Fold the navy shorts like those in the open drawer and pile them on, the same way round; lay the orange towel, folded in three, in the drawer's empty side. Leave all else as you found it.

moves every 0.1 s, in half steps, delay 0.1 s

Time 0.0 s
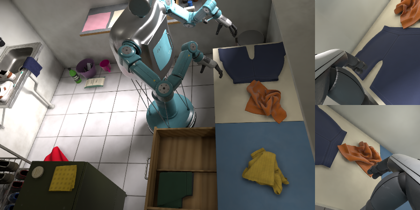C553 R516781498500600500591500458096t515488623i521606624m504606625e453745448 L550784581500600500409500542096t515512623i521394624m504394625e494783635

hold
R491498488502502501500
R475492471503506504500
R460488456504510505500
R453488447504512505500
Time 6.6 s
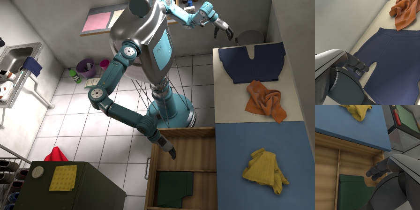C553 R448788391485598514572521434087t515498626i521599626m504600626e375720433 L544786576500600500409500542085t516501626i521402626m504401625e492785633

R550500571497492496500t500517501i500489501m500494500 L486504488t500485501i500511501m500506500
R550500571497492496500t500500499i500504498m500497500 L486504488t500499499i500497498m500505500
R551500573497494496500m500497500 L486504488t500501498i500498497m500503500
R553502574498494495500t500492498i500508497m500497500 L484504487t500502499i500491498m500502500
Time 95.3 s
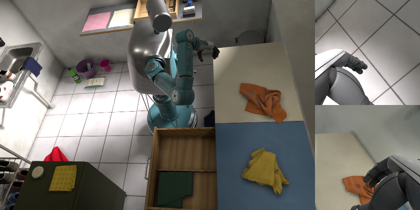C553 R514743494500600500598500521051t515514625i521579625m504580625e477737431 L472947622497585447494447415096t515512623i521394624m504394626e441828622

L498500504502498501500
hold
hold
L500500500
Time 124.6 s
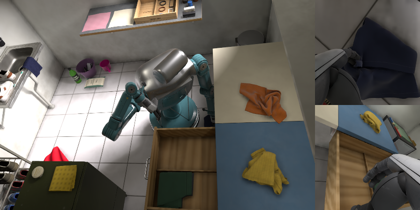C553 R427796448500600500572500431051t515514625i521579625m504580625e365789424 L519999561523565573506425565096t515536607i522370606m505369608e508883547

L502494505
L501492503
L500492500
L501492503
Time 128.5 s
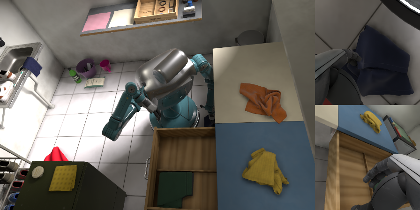C553 R427796448500600500572500431051t515514625i521579625m504580625e365789424 L516995562523569569506428569096t515532611i522376612m505375613e521877570

L496502498493500501500t500497503i500504504m500505504
L497502496493500501500t500497502i500505504m500505504
L499502497493500501500t500497501m500505503
L500502496493500501500t500497501i500506503m500505503
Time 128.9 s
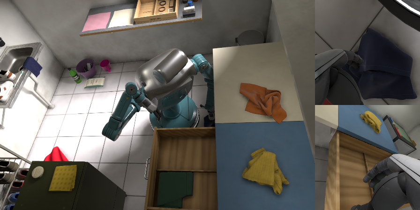C553 R427796448500600500572500431051t515514625i521579625m504580625e365789424 L515996562523572565507432573096t515528614i522381616m505380617e520877571

L497502496493500501500m500504503
L497502496493500501500t500496502i500505503m500504503
L497502496491500500500t500493505i499502502m500502502
L498502495491500500500t500493504i499506503m500504501
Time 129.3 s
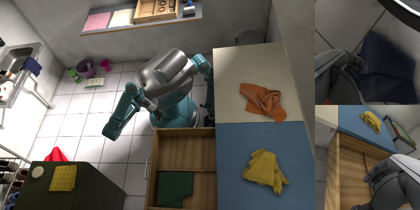C553 R427796448500600500572500431051t515514625i521579625m504580625e365789424 L515996561522575562507436576096t515524616i522386619m505385620e520877572

L497502494493500501500t500501500i500501501m500502501
L498502495493500501500t500498501i500505503m500505503
L497500496493500501500
L497500496493500501500t500494503i500505503m500504503
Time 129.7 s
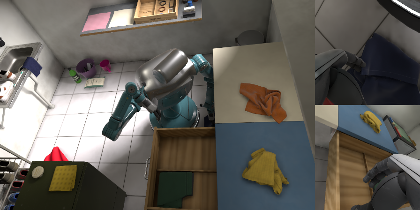C553 R427796448500600500572500431051t515514625i521579625m504580625e365789424 L514997559522579557507440580096t515521618i521389622m505388622e519877574

L498500495493502501500t500492504i500504502m500505502
L497502496493500501500t500492502i500508503m500505501
Lt500499500i500502501m499502501
L498500499t500498501m499499500
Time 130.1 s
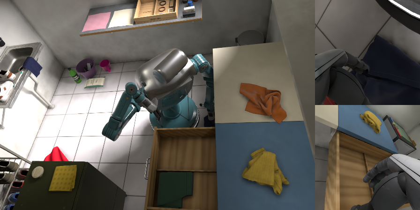C553 R427796448500600500572500431051t515514625i521579625m504580625e365789424 L514997558522582553508444583096t515512622i521396625m505394625e519876575

Lt500487503i500508502m500505501
Lt500502500i500499500m500501500
L501500498t500500501i500501500m500501500
L499498488t500506499i500495498m500498500
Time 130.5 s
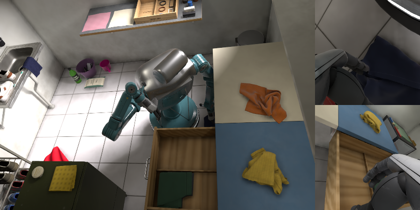C553 R427796448500600500572500431051t515514625i521579625m504580625e365789424 L514997558522582553507444583096t515508624i521398625m504396625e518876575

L499496477
L497496471m500499500
L497496471
hold
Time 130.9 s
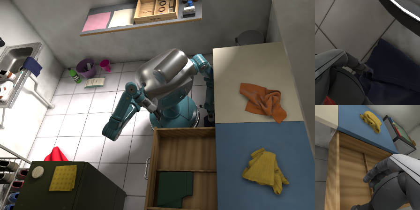C553 R427796448500600500572500431051t515514625i521579625m504580625e365789424 L513996553522582553507444583096t515512623i521399626m504395625e519877573

L498498495
L500500500
hold
Li500494498m500499500
L499500502499492502500
L499500506501484503500t500502499i500494498m500498499
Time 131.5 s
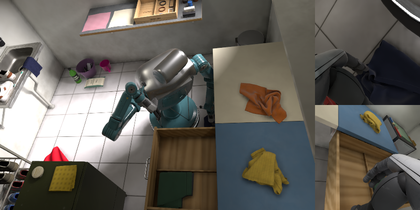C553 R427796448500600500572500431051t515514625i521579625m504580625e365789424 L513996552521582553507444583096t515512623i521398625m504394625e519877573

L498500508501478503500
L499500506502476501500t500502499i500496498m500498499
L497500505502476501500i500498499
L496502503502476501500t500499501i500501500m500501501
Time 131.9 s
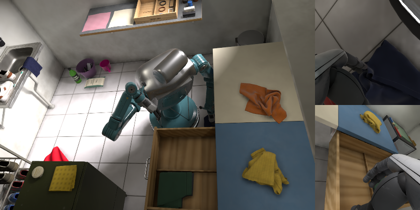C553 R427796448500600500572500431051t515514625i521579625m504580625e365789424 L512996554511582557494444582096t515514622i521394624m504392624e518877574

L496502503501474503500t500502499i500496498m500498499
L496502503501472503500
L495502504501470503500t500503498i500493496m500497498
L494502503501468503500t500502499i500494497m500499499
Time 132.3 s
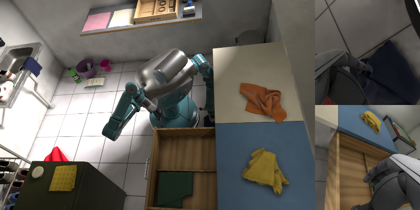C553 R427796448500600500572500431051t515514625i521579625m504580625e365789424 L511996554498581558479443579096t515515621i521395624m504390623e517877574

L496500503502468501500t500503498i501492496m500497498
L497500501502468501500t500502499i501494497m500498499
L496502500501468503500t500503498i501493496m500497498
L495502502501466503500i500493496m500498499
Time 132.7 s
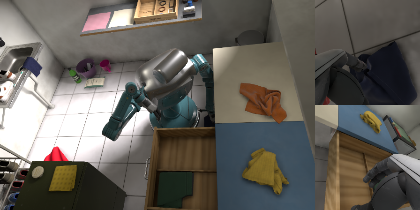C553 R427796448500600500572500431051t515514625i521579625m504580625e365789424 L510996555485581557464442573096t515518620i521392623m504388622e515877575

L496502500501466503500t500503499i500491495m500497499
L496502500501466503500t500502499i500495496
L495502497500464504500t500503498i500492495m500497498e499500497
L495502497500464504500t500500499i500499499m500500499
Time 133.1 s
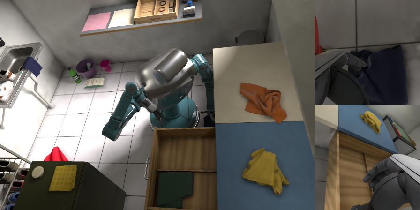C553 R427796448500600500572500431051t515514625i521579625m504580625e365789424 L508997555467580551446440559096t515521618i521387621m504385621e513877575

L498502495501464503500t497503498i500497497m500497498
L496500495499466502500t500503499
L497500496499480502500i500498498
L498500499500492500500
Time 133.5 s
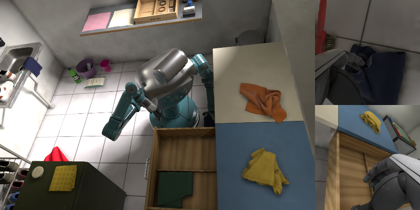C553 R427796448500600500572500431051t515514625i521579625m504580625e365789424 L506997553454579541434439544096t514524617i521384617m504382619e512878575

hold
hold
L499500497499486502500t499501499i500499499m500499499
L498502495499470502500t497502498i500498498m500498498
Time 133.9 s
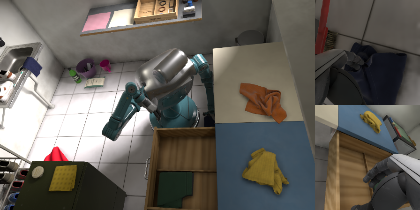C553 R427796448500600500572500431051t515514625i521579625m504580625e365789424 L506997553453579539433439543096t515524617i521382617m504382618e512878575

L498502495499464502500t499503498i500497498m500497498
L498502492498464504500t501502498
L500502491498464504500t502503498i500498498m500498498
L500502491499464502500t501503498i500498498m500498498
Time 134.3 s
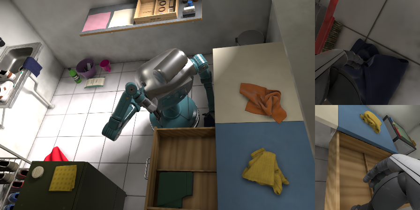C553 R427796448500600500572500431051t515514625i521579625m504580625e365789424 L505997551443578525426438524096t515527615i521379615m504379616e510878574

L500500491499466502500t500503498i500497498m500497498
L500500491499466502500t500503498i500497498m500497498
L503502490498466504500
L503502490498468504500t500503498i500497498m500497498
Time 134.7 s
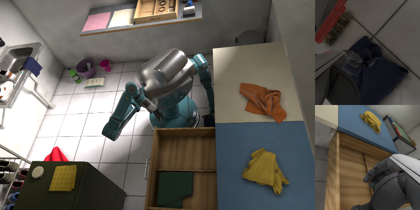C553 R427796448500600500572500431051t515514625i521579625m504580625e365789424 L505997548437577508423437505096t515530612i521376612m504376614e508878574

L506502489499468502500t500502498m500498498
L506502489499468502500t500502498i500498498m500498498
L505500491497470501500t500501498i500499498
L506500489497472501500t500502498i500498498m500498498
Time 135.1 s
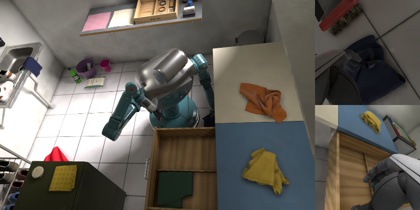C553 R427796448500600500572500431051t515514625i521579625m504580625e365789424 L507998546435576492425435488096t515533610i521374610m504373612e506879573

L505502491498472499500
L507502490498474499500t500502498i500498498m500498498
L507500492499476502500
L507500492499476502500i500498498m500498498
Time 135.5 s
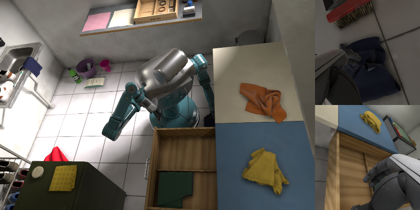C553 R427796448500600500572500431051t515514625i521579625m504580625e365789424 L508998543438576478429435474096t515535607i521372608m504371610e505879573

L507500492497478501500t500501499
L506500494498480499500e502500501
L504502497500488500500e504500500
hold
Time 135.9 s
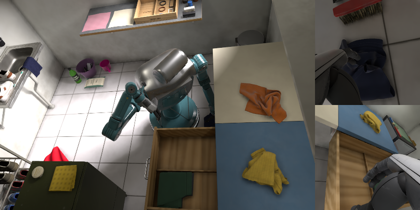C553 R427796448500600500572500431051t515514625i521579625m504580625e365789424 L509998541442575468434434464096t515536606i522370607m504370608e505879572

hold
hold
L499500497499486502500
L498502495499474502500
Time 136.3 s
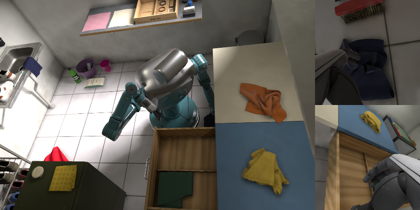C553 R427796448500600500572500431051t515514625i521579625m504580625e365789424 L509998541442575467435434463096t515536606i522370607m504370608e504879572

L497504494499470502500
L498506495499470502500
L499506493498472504500
L499506493499476502500
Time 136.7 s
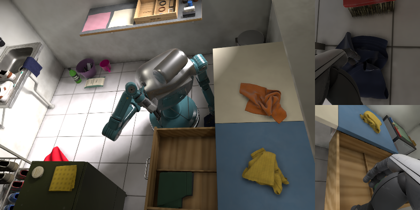C553 R427796448500600500572500431051t515514625i521579625m504580625e365789424 L509999539450574455446432450096t515536606i522370607m504370608e502880570

L499508493499478502500
L498508495499482502500
L499508493499482502500
L500510491499484502500
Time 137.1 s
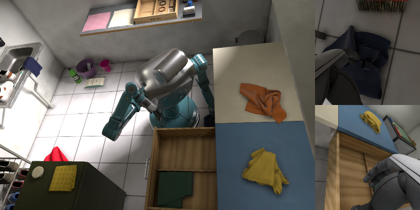C553 R427796448500600500572500431051t515514625i521579625m504580625e365789424 L509999538456572447455431443096t515536606i522370607m504370608e501881567

L499512490499486502500
L496512491501490503500
L496510491
L498510492
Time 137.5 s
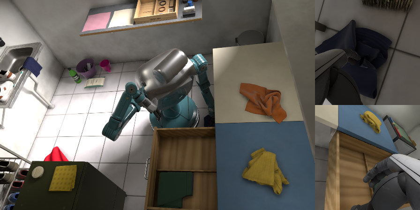C553 R427796448500600500572500431051t515514625i521579625m504580625e365789424 L509999536460571443462430440096t515536606i522370607m504370608e502882563

L497506496
hold
hold
hold
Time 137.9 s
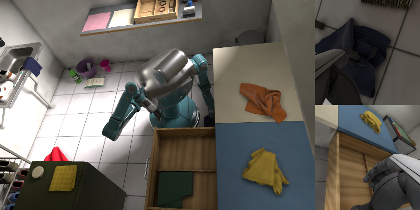C553 R427796448500600500572500431051t515514625i521579625m504580625e365789424 L508999535460572443462430439096t515536606i522370607m504370608e503882559

hold
L498502499501502498500
L497504496501506498500
L497506494500506500500
L496506495500506500500
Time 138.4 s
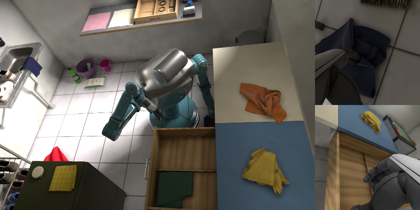C553 R427796448500600500572500431051t515514625i521579625m504580625e365789424 L508999534459572444460431440096t515536606i522370607m504370608e504883558

L495506497500508500500
L496504495500508500500
L496504495500508500500
L496502495500506500500
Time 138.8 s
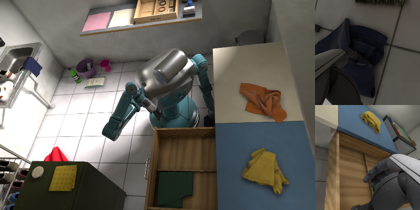C553 R427796448500600500572500431051t515514625i521579625m504580625e365789424 L507999533456572446457431443096t515536606i522370607m504370608e506883552

L497502494
L497500494
L498500492
L498500495
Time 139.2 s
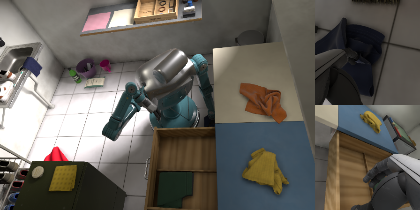C553 R427796448500600500572500431051t515514625i521579625m504580625e365789424 L506999532455572447456431443096t515536606i522370607m504370608e506883550

L500500496
hold
hold
L500500496499498502500e504500488
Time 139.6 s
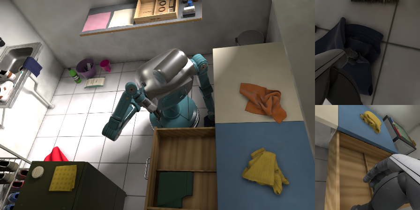C553 R427796448500600500572500431051t515514625i521579625m504580625e365789424 L506999531455572447456431443096t515536606i522370607m504370608e506883550

L499500493499496502500e507500483
L500500491499496502500e506500485
L501498494499496502500e504500488
L499498490497494501500e502500492
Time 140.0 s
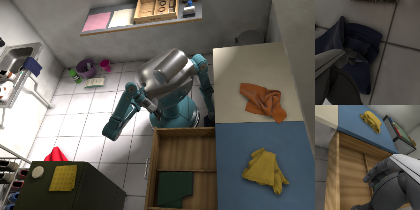C553 R427796448500600500572500431051t515514625i521579625m504580625e365789424 L506999530456571445458429443096t515536606i522370607m504370608e507883547

L498500492497494501500
L498500492499494502500
L499500493499494502500
L500498491500494500500
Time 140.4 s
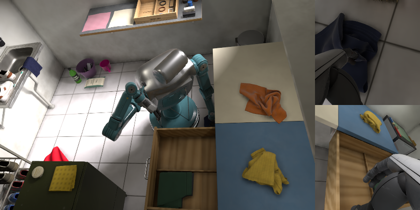C553 R427796448500600500572500431051t515514625i521579625m504580625e365789424 L506999528458570442462428442096t515536606i522370607m504370608e507883546

L499498493500496500500
L498500495
hold
hold
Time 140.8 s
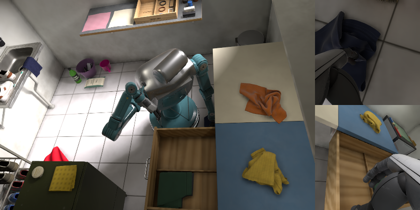C553 R427796448500600500572500431051t515514625i521579625m504580625e365789424 L506999527459570441462428441096t515536606i522370607m504370608e507883545

hold
L502500501500498500500t500499501i500501501
L504500502498496499500t500494505i499505504m500503502e495502518
L504500505498496499500t500496505i500505505m500505505e493502526
L501498503499496502500t500496504i500504504e493500521
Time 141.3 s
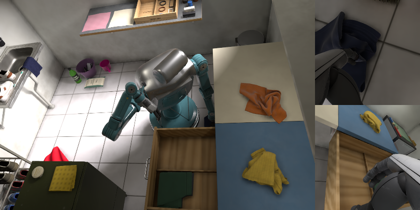C553 R427796448500600500572500431051t515514625i521579625m504580625e365789424 L506999527460570440463428441096t515534609i521373609m504371609e507883546

L504498502499496502500t500497503i500504504m500504504e497500514
L503498504t500497502i500505504m500505504
L504498502500498500500t500497502i500505504m500505504
L503498504500496500500t500498501i500506504m500505504
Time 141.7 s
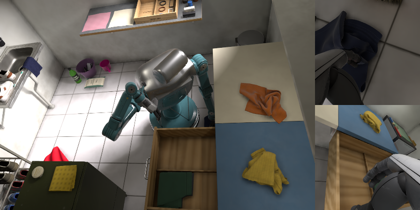C553 R427796448500600500572500431051t515514625i521579625m504580625e365789424 L507999527461569439465428440096t515529613i521379615m504378615e506883551

L503498504t500498501i500505503m500505503
L504500502498498499500t500495503i500506504m500506504
L503500504498498499500t500493505i500503502m500503502
L503500504500496500500t500493504i500506503m500503501
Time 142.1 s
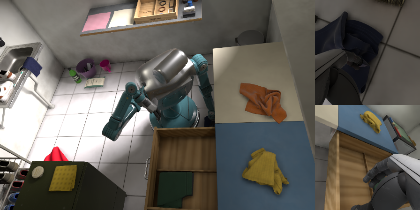C553 R427796448500600500572500431051t515514625i521579625m504580625e365789424 L508999528462569438466427440096t515525615i521384618m504383619e505883552

L504498502500496500500t500501499i500502501m500502501
L504498502t500499500i500504503m500505503
L502500505499498502500t500493504i500503502m500504503
L501500503499496502500t500490506i500505503m500504503
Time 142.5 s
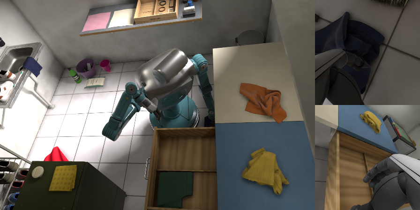C553 R427796448500600500572500431051t515514625i521579625m504580625e365789424 L508999529464569437468427439096t515522617i521388621m504387621e505883553

L501500503t500491505i500506503m500505503
L501500503500498500500m500505502
L502502501500498500500t500495501i500505502m500505501
L500502500500496500500t500496502i500505502m500505501
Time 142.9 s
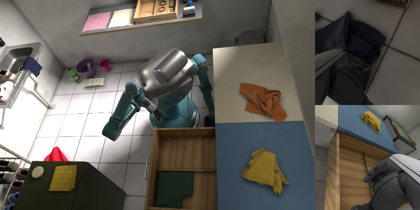C553 R427796448500600500572500431051t515514625i521579625m504580625e365789424 L509999529465568436469427439096t515512623i521394624m504393625e505883553

hold
L500500500501498498500t500497501i500504501m500506501
L500500500501498498500i500503500m500505500
L500500500503496499500t500495500i500502500m500505500
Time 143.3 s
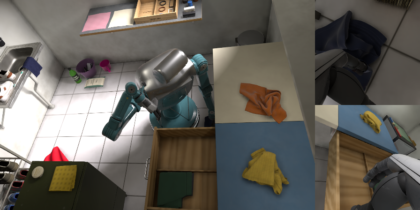C553 R427796448500600500572500431051t515514625i521579625m504580625e365789424 L509999529466569436470427438093t515508624i521401626m504399626e505883552

Lm500504500
L500500500500496500500t500496500i501500499m500505500
Lt500496500i501503498m500505500
L500502500500498500500t500495500i500492498m500505500
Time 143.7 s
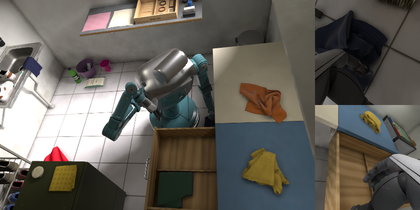C553 R427796448500600500572500431051t515514625i521579625m504580625e365789424 L509999529468569435472428437082t515503624i521406628m504405625e505883553

L500502500503498499500i500490497m500505500
L500500500503496499500t500496500m500505500
Lt500496500m500505500
L500500500500498500500t500496500m500505500
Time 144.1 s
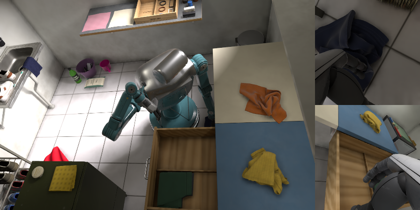C553 R427796448500600500572500431051t515514625i521579625m504580625e365789424 L509999529470570435473429435077t515498625i521400626m504411625e505883553

L500502500500498500500t500496500m500504500
L500502500501496498500t500496500m500505500
Lt500496500m500504500
L498500499500496500500t500496500m500505500
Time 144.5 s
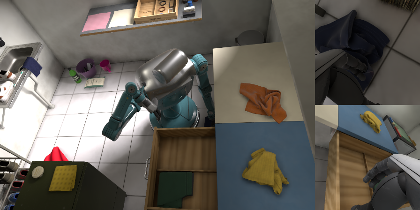C553 R427796448500600500572500431051t515514625i521579625m504580625e365789424 L509999529471570435474429435068t515492625i521400626m504417625e504883552

Lt500496500m500504500
L499500502502498501500t500494500m500505500
L499500502503498499500t500496500m500504500
L500502500503496499500t500495500m500505500
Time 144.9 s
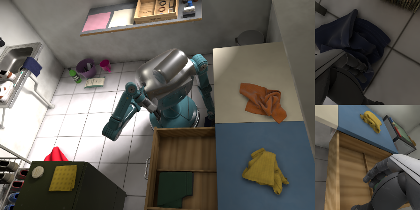C553 R427796448500600500572500431051t515514625i521579625m504580625e365789424 L509999529472571435475429434061t515488625i521400626m504422626e504883552

L498502499t500497500m500504500
L498500499501498498500t500495500m500505500
L498500499503496499500t500498500i500498500m500501500
L498502499t500490498i500505501m500504498
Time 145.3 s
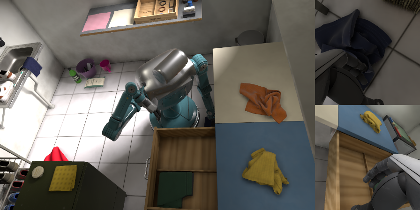C553 R427796448500600500572500431051t515514625i521579625m504580625e365789424 L508999529475572435477431432054t515483625i521400626m504427625e503883552

L500502500503498499500t500501500i500498499m500503500
L499502502503498499500t500496500i500503499m500505500
L500500500503496499500t500493501i500507499
L500500500t500491500i500510499m500505500
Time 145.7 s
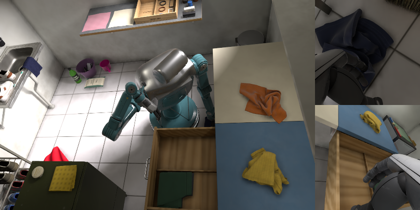C553 R427796448500600500572500431051t515514625i521579625m504580625e365789424 L508999529476573436477432430047t515479624i521403626m504431625e503883551

L499502502503498499500t500491500i500511500m500505500
L497502501503496499500t500497500i500512500m500505500
L498500499503496499500t500498500i500513500m500505500
L498500499503498499500t500497500i500512500m500505500
